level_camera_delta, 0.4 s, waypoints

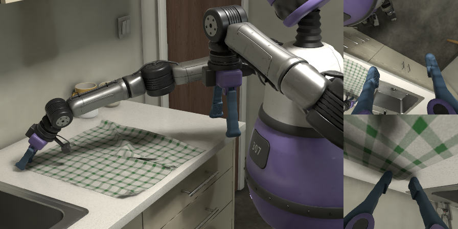R -475 741 1602, -60 79 12, -20 0 -98, 38. L 101 435 1116, 0 100 0, 23 0 -97, 100. Camera 763, -1 35 94, 100 2 0

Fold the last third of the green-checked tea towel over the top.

R500506499500500500500 L500500500
